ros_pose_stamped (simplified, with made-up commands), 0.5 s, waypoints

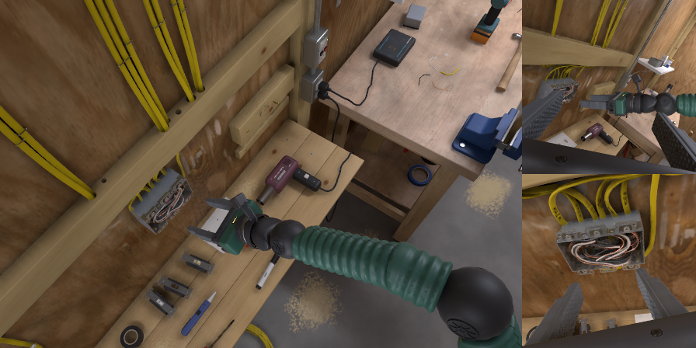R 725 -42 1235, 80 28 -53, 33 -94 0, 66. L 498 232 1418, 61 -78 -13, -75 -62 24, 110. Camera 342 60 2088, 38 -28 -88, -67 -74 -6
right_pose: {position: {x: 0.7253, y: -0.0420, z: 1.2349}, orientation: {x: -0.863, y: -0.146, z: -0.477, w: 0.080}}
right_gripper: {position: 0.0665}
left_pose: {position: {x: 0.4976, y: 0.2320, z: 1.4180}, orientation: {x: 0.711, y: -0.249, z: 0.552, w: 0.359}}
left_gripper: {position: 0.1100}

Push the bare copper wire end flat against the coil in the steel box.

right_pose: {position: {x: 0.6788, y: -0.0595, z: 1.2662}, orientation: {x: -0.864, y: -0.151, z: -0.473, w: 0.081}}
right_gripper: {position: 0.1097}
left_pose: {position: {x: 0.4986, y: 0.2317, z: 1.4177}, orientation: {x: 0.711, y: -0.249, z: 0.552, w: 0.358}}
